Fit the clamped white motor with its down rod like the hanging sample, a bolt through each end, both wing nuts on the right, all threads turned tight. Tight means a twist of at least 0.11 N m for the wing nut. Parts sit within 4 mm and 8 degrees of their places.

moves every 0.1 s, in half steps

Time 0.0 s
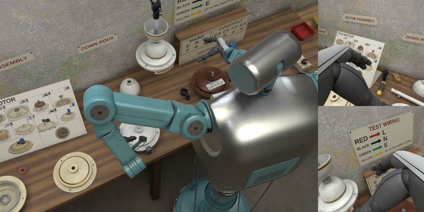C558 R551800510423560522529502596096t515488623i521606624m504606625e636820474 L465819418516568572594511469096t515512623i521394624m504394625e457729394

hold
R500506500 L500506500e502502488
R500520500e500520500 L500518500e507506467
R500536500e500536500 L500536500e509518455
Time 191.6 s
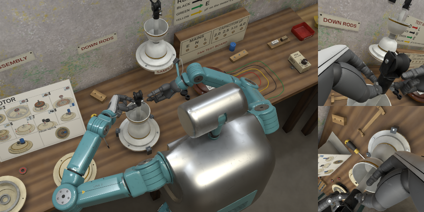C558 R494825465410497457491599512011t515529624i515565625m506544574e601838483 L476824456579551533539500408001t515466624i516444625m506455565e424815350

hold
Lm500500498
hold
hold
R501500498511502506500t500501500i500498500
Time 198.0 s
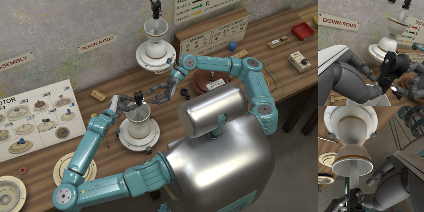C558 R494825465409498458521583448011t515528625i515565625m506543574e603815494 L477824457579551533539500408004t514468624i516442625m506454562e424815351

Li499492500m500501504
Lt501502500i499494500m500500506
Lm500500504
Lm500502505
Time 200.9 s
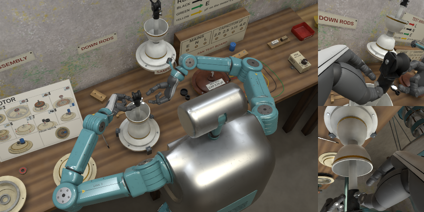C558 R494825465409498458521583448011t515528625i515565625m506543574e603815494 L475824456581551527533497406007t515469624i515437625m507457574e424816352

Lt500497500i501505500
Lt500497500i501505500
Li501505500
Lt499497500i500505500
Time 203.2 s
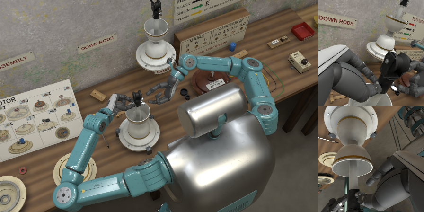C558 R494825465409498458521583448011t515528625i515565625m506543574e603815494 L475824457581551527533497406000t515464623i516445625m507455563e424816352

R500500500511500506500t500502499i500498500
R501500498524502510500t500506499i500497499m500500499
R502500496539504516500t500503500i500499500m499500500
R502500496547506518500t500501500i500499500
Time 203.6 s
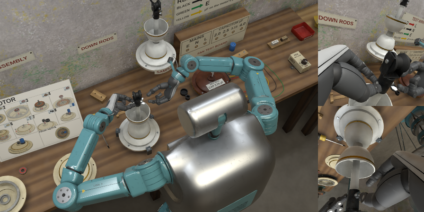C558 R494825464409498459515591462006t515532624i515563625m506543574e605814494 L475824457581551527533497406000t515464623i516445625m507455563e424816352

R501500498539506516500t500503499i500496499m500500499
R501500498528504512500t500499500i500500501m501500500
R498500495524502510500t500503499i500498499e512450508
R497498492522502509500t500499501i500501501m500500501e507384513
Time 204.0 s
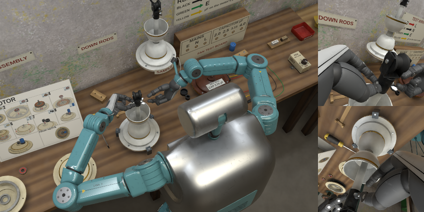C558 R494825464408498462505599485005t515532624i516562625m507543574e608808495 L475824457581551527533497406000t515464623i516445625m507455563e424816352

R500500496522502509500t500501500i500498500e495338504
R503502499521502507500t500504499i501495499m500500498e481318485 Le498494499
R502502501521502507500t500501500i500499500m499500500
R502500501523504508500t500499501m500500501
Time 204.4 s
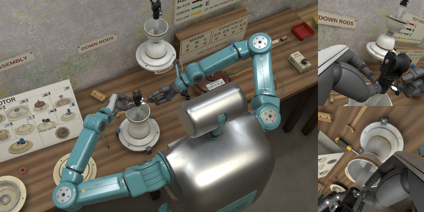C558 R494825463407498462498600500001t515535623i516558625m506543573e604773493 L475824457581551527533497406000t515464623i516445625m507455563e424815352

R502502501523504508500i499503501
R502498505527504509500e418380415
R503498504534504513500e437434436
R504498502543506518500e455468461
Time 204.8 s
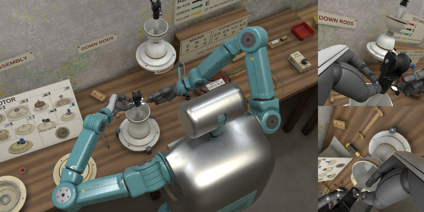C558 R494825462407498464490598520005t515532625i515561626m506543575e587747477 L475824456581551527533497406000t515464623i516445625m507455563e424815352

R502500501550508521500e463490481
R501502498554508521500e462504491
R500504500555506520500e461514498 L500500500
R500500500556502518500e467526508
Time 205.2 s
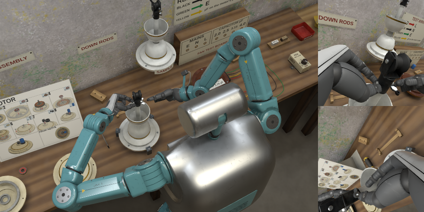C558 R495825463405497468479581555005t515532625i515561626m506543575e579747474 L475824457581551527533497406000t515464623i516445625m507455563e424815352

R500500500558502519500e474538520
R500500500557502521500e481554533
R500500500555502520500e490568542
R499498502555500520500e496572543
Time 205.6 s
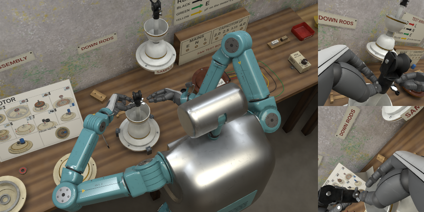C558 R495825463405498468471549582005t515532625i515561626m506543575e575757480 L475824457581551527533497406000t515463623i516445625m507455563e424815352

R500498500557500521500e502578544 Lt504472487i506530484
R500500500557502521500e506584541
R500500500555502520500e509584534
R499500502555502520500e515580532
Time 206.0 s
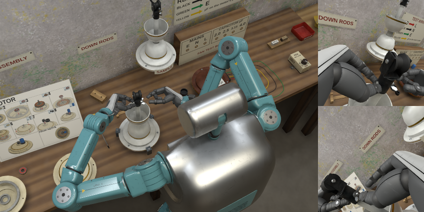C558 R494825463405498468468508594005t515532625i515561626m506543575e576773488 L475824457581551527533498406000t515464623i516445625m507455563e423816352

R499500502557500521500e520582526
R500498500557500521500e526576523
R501500498555502520500e528572519
R500500500555502520500e531570514
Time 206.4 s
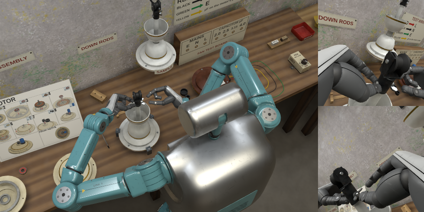C558 R494825463405497468471465589005t515532625i515561626m506543575e581789493 L475824457581551527533497406000t515464623i516445625m507455563e424815352

R500500500555502520500e535564511
R502500501555500520500e535558507
R502500501555500520500e534554504
R500500500555500520500e535552502
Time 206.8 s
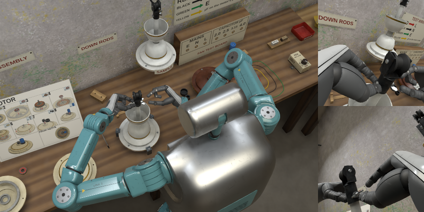C558 R494825463405497468479429568005t515532625i515561626m506543575e588802494 L475824457581551527533497406000t515464623i516445625m507455563e424815352

R500500500555502520500e534550500
R500500500555502520500e530542498
R500500500546500515500e522530498
R499500497533500510500e515522497
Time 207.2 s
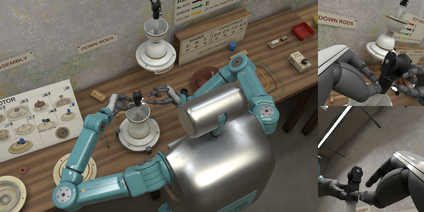C558 R494825463405497468490407536005t515532625i515561626m506543575e594811494 L475824457581551527533497406000t515464623i516445625m507455563e424815352

R491498495517500507500
R483498493
R475498492
R475500492500500500500
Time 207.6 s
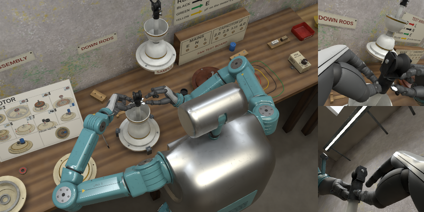C558 R491825462405497468493405529005t515532625i515561626m506543575e592813493 L475824457581551527533497406000t515464623i516445625m507455563e424815352

R485500494
hold
hold
R500500500
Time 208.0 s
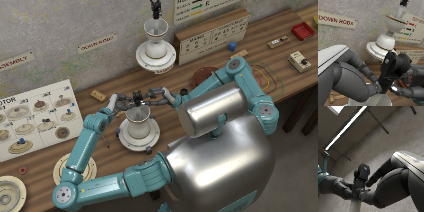C558 R489825461405497468493404529005t515532625i515561626m506543575e591814493 L475824457581551527533497406000t515464623i516445625m507455563e424815352

Re518524496
Re537554490
Re546570481
Re542572475
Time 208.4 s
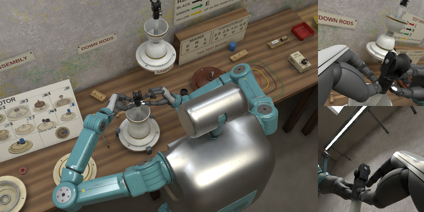C558 R489825461405497468493404529005t515532625i515561626m506543575e597823491 L475824457581551527533497406000t515464623i516445625m507455563e424815352

Re536570469
Re531568466
Re526564464
Re519562458
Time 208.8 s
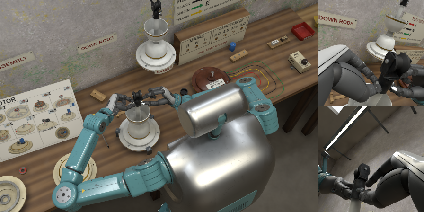C558 R489825461405497468493404529005t515532625i515561626m506543575e603837484 L475824457581551527533497406000t515464623i516445625m507455563e424815352

Re516558456
Re510554455
Re506550454
Re503546454
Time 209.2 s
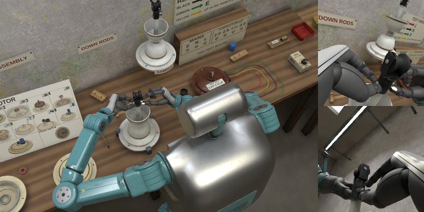C558 R489825461405497468493404529005t515532625i515561626m506543575e606848475 L475824457581551527533497406000t515464623i516445625m507455563e424815352

Re501542455
Re498538456
Re495534457
Re493532458
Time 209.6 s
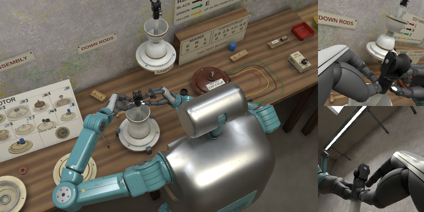C558 R489825461405497468493405529005t515532625i515561626m506543575e605856466 L475824457581551527533497406000t515464623i516445625m507455563e424815352

Re492530460
Re490526459
Re488524458
Re486522457
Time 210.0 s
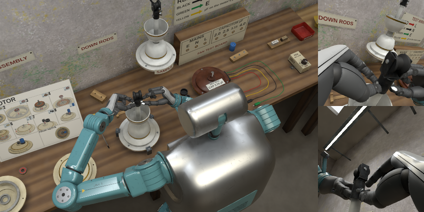C558 R489825461405497468493405529005t515532625i515561626m506543575e603862457 L475824457581551527533497406000t515464623i516445625m507455563e424815352

R500500500498500499500e485520459
R500500500487500495500e495516466
R500500500473500491500
R501500498465498489500
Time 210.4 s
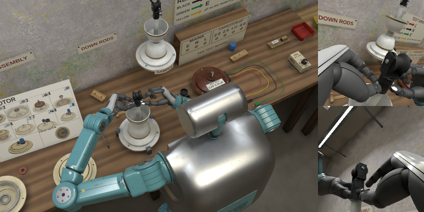C558 R489825461405497468489409541005t515532625i515561626m506543575e602865450 L475824457581551527533497406000t515464623i516445625m507455563e424815352

R501502498464498488500
R500500500464498488500
R498500499464500488500
R500500500466500487500
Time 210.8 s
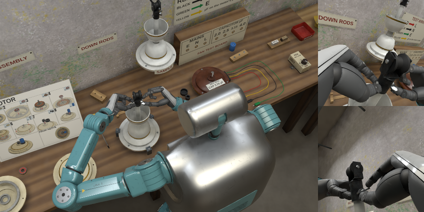C558 R489825461405497468481425563005t515532625i515561626m506543575e604867447 L475824457581551527533497406000t515464623i516445625m507455563e424815352

R500502500466500487500
R500502500464498488500
R500500500464498488500
R500500500464500488500
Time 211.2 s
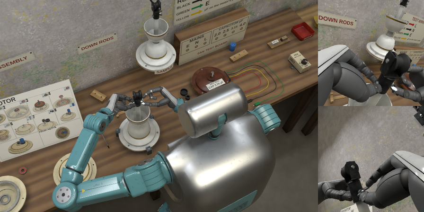C558 R489825461406497467474445580006t514532625i515562626m506543575e605868444 L475824457581551527533497406000t516464623i516445625m507455563e424815352

R500502500464500488500t501500499
R498502499464500488500t502501499i500498499
R498500499464498488500e490504488
R500498500464498488500
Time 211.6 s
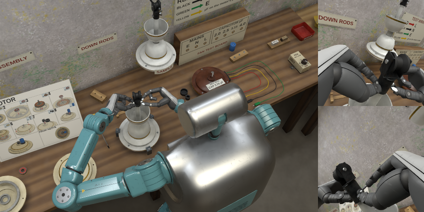C558 R489825461406497467470471591006t514532624i515562625m506543575e604869440 L475824456581551527533497406000t515464623i516445625m507455563e424815352

R500498500464500488500t502500500
R499498497464500488500t502504499i501496499m500500499
R499498497464498488500t502507498i501493498m500500497
R500498500464498488500e481498502
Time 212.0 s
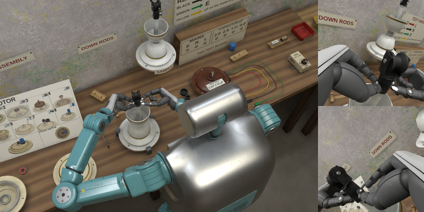C558 R489825461406497467467499595001t513535623i516557624m507544573e600870436 L475824457581551527533497406000t515463623i516445625m507455563e424815352

R500496500464500488500t503504499i501496499m500500497e484494521 Lt505472487i506530483
R500496500464500488500t503500501i500502501m500500497e488490536
R500498500465498489500t504500501i500502501m500500497e490488545
R500498500464498488500t505496502i499506502m500500502e490484549
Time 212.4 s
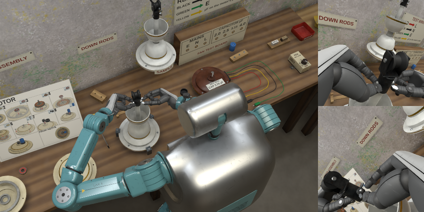C558 R489825461406497467468526591000t510536623i517557624m507544569e598868442 L475824457581551527533497406000t516464623i516445625m507455563e424815352

R500498500464500488500t506495502m500499504e488480553
R498496499464500488500t507494502e487478552
R499496497464498488500t508494502m500500502e485478546
R501494498464498488500t509494502e482478543
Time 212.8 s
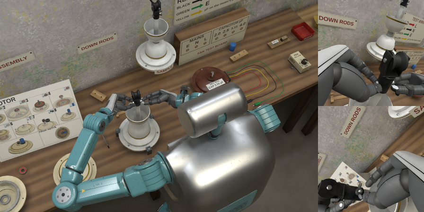C558 R489826461405497468471552580001t510536623i516561626m507543574e596864453 L475824457581551527533498406000t516464623i516445625m507455563e424815352

R500494500464498488500t511493502e483476541
R500494500464500488500
R500494500464500488500t513491503e474486516
R500492500464500491500t514490503
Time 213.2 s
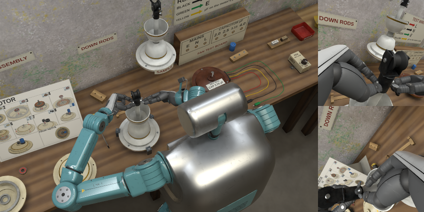C558 R489826461405498468477574563001t511536623i516561626m507543574e592860458 L475824457581551527533498406000t517464623i516445625m507455563e424815352

R499492502464500491500t514489503
R499494502464498488500t514489502
R499492502464498488500t515488502
R499494502463500490500t515487502
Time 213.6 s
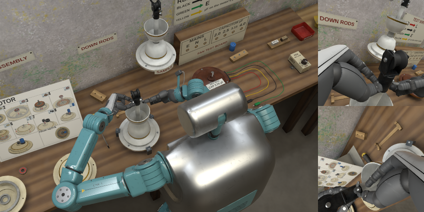C558 R490826460406498467484589542000t514537623i516561626m507543574e587859459 L474824457581551528534498406000t517464623i516444625m507455563e424815352

R498492504463502490500t515486503
R498492504463500490500t514485503
R496492503463500490500t514484503 Lt502473488
R495494504465500489500t513483503e483484516
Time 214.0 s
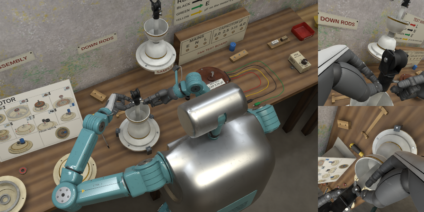C558 R490826460406498467492598517000t516537623i516561626m507543574e582857459 L474824457581552528534498406000t517463623i516444625m507455563e424815352

R497494505465502489500t513482503e492480528
R496494507472502492500t513481503
R496500503480500494500t504490501 Lt503475488i505524487
R498502499487498495500t496506499
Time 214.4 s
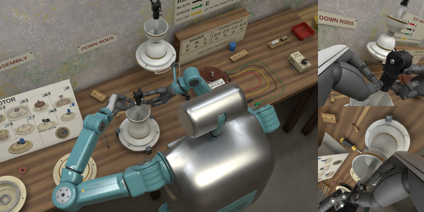C558 R489825461405497468497600499016t526521626i516561626m507543574e580855462 L475824456581551527533497406000t516460622i517451623m507455563e424815352

R500502500487500495500t494509499e499494506 Lt499504502i499494503m500501508
R502502501487500495500t490510499 Li499498502m499501511
R502502501488500496500t492506499e502494510 Lt501496500i500501500
Lt501493498i501505498m500500503
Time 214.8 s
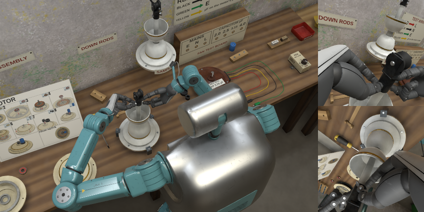C558 R489825461405497468500600491006t516531625i516561626m507543574e580854463 L475824457581551527533497406000t515461624i517449625m506456573e424815352

R500500500 Lt501492498i501506498m500500499
Lt501492498i501507498m500500497
Lt502491497i502508497m500500497
Lt502490497i502509496m500500497
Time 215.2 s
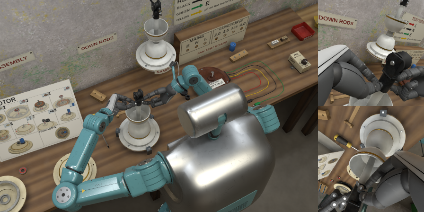C558 R489825461405497468500600491005t515532624i516561626m507543574e580854464 L475824457581551527533497406000t514460624i517450625m506456570e424815352

Lt503489496i502510496m500500497
R502500501508500502500 Lt503488496i501509496
R502500501521500507500 Lt504488496i501510496
R502500501528500510500 Lt504487495i501511495
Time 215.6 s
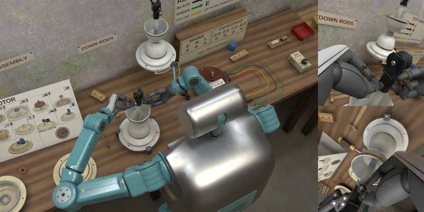C558 R489825461405497468497600500005t515532625i516561626m507543574e581854464 L475824457581551527533497406000t512458623i517451624m506456568e424815352

R502500501528500510500t499501500 Lt504486495i502512495
R504502502527502509500 Li503513494m500500499
R506502501525502508500t499500500i499502500 Lt505485494i503515493
R518500505517500507500t499497500i499504500 Lt506484493i502516492
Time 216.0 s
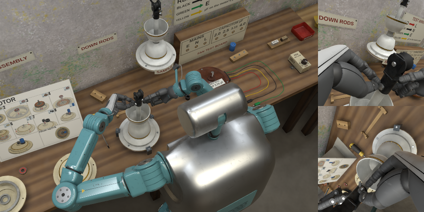C558 R490825461405497468491598519007t515531625i515562626m507543574e585855464 L475824457581551527533497406000t511456623i519451624m506456567e424815352

R533500510508500502500t500497499 Lt505484493i500516492m500500499
R527500509 Li502517491
R512500504 Lt507488496i502512495m500499498
Lt507489496m500499497
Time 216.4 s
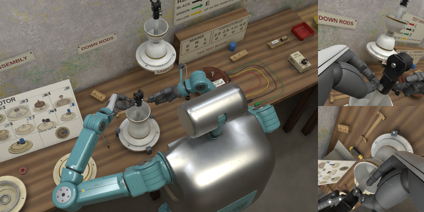C558 R494825462405497468490597521011t515528624i515565626m507543574e589856464 L475824457581551527533497406000t510455622i519452624m506456565e424815352

R500500500 Lt508486495i502515493
Lt507483493i501518491
Lt507480491i502521489m500500499
Lt508485494i503516492
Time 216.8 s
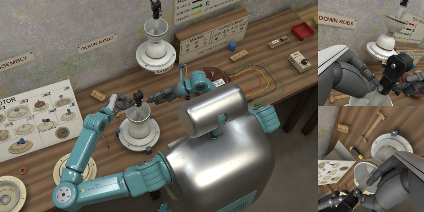C558 R494825463405497468490597521011t515528624i515565626m507543574e589856464 L475824457581551527533497406000t508453621i518455623m506455563e424815352

Lt509483492i503518490
Lt509483492
Lt509484493i503515491
Lt507498499i500502498m500501504
Lt506514503i498486502m500501509
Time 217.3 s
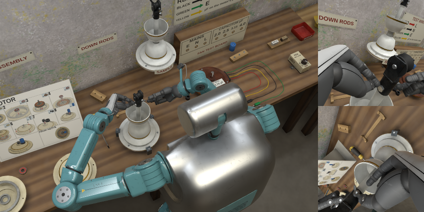C558 R494825463405497468490597521011t515528624i515565626m507543574e589856464 L475824457581551527533497406000t508452620i518455623m506456564e424815352

Lt505520504i497480503m500500508
Lt505518503i498481503m500500506
Lt505513502
Li499495501m500500502
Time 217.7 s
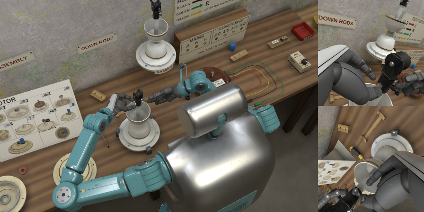C558 R494825463405497468490597521011t515528624i515565626m507543574e589856464 L475824457581551527533497406009t513471624i516436625m506456573e424815352

Lt501502500m500500502
Li499499500
Lt500499500
hold
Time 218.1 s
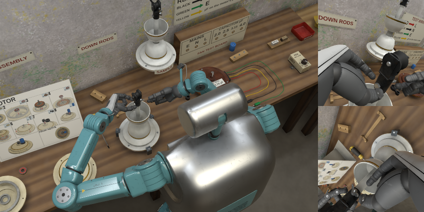C558 R494825463405497468490597521011t515528624i515565626m507543574e589856464 L475824457581551527533497406012t514473624i515434626m506456574e424815352

hold
L498500499
L494500495
L489500490
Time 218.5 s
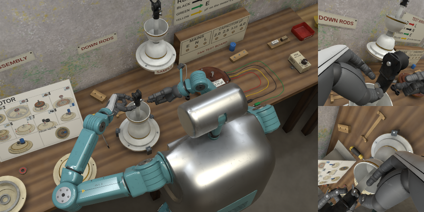C558 R495825463405497468490597521011t515528624i515565626m507543574e589856464 L475824456581551527533497406012t515472624i515434626m506456575e424815351

L486500488
L488498492
hold
hold
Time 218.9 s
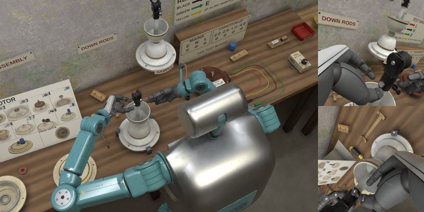C558 R494825463405497468490597521011t515528624i515565626m507543574e589856464 L473824454581551527533498406011t515472624i515434626m506456575e424813349

hold
L501502498498494499500
L501502494498486499500
L502502492496476498500
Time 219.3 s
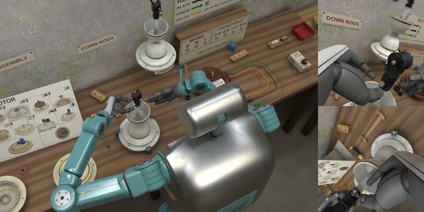C558 R494825463405497468490597521011t515528624i515565626m507543574e589856464 L473824454580551532539496408011t515472624i515434626m506456575e424811347

L503500490496468498500
L505500491496466498500
L506498492497468496500
L504500497497476496500
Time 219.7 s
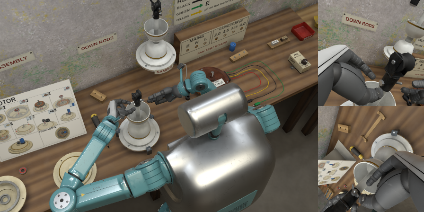C558 R495825463405497468490597521011t515528624i515565626m507543574e589856464 L473824453571551548559493420011t515472624i515434626m506456575e424808344

L504500502499488497500
L506500505498496499500
L509500509
L509500509500500500500
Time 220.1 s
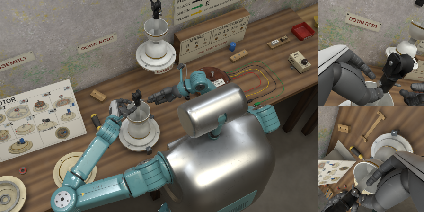C558 R494825463405497468490597521011t515528624i515565626m507543574e589856464 L475824454570551550562492422011t515472624i515434626m506456575e424811346

L506500505
hold
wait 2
Lt500496500i500505500
hold
